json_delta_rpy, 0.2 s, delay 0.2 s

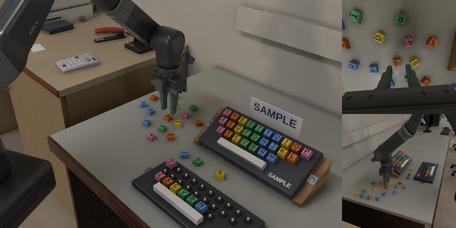R 560 -277 47, 0 0 -100, -40 -92 0, 30. Base. Camera -381 -640 654, 79 30 -53, 35 -94 0

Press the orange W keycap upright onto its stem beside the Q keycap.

{}
